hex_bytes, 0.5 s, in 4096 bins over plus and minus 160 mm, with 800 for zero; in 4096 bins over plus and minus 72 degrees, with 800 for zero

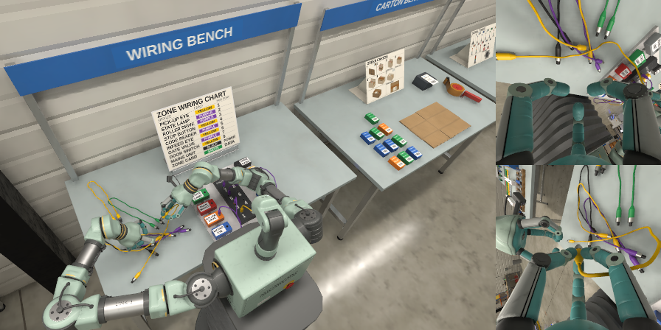R -235 1143 653, -61 68 -41, 66 72 21, 8, tips 0 -11 146, 10 7 146, -11 7 146. L -300 1186 561, 41 87 27, -23 -19 95, 30, tips 0 23 133, 20 -11 133, -20 -12 133. Base. Camera 1332, 7 77 63, 100 -9 0

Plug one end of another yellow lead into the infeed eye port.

8017F77FE69C95BCF3FFF800800800800800800800800800B0B4129D8863A5E63AC94800800800800800800800800800800800800
